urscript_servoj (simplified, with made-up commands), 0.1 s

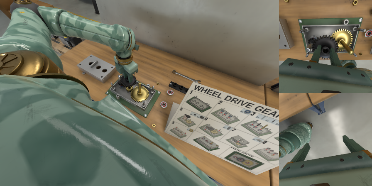R joints 170 37 108 132 30 10 -111, 120 -526 130, 0 -1 -100, 1 -100 1, 110. L joints 96 76 -102 139 112 -100 89, 311 295 145, 1 1 -100, -10 -99 -1, 29. Torso joints 369. Base. Head 40 60. Camera 106 43 538, 38 32 -87, 64 -77 0
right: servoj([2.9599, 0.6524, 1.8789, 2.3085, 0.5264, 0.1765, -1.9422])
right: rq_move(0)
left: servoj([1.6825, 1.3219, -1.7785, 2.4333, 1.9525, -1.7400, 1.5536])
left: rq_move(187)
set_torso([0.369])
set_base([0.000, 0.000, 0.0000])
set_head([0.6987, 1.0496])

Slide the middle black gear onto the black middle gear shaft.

right: servoj([2.9607, 0.6540, 1.8777, 2.3075, 0.5259, 0.1765, -1.9430])
left: servoj([1.6631, 1.3178, -1.7845, 2.4316, 1.9233, -1.7235, 1.5605])
left: rq_move(211)
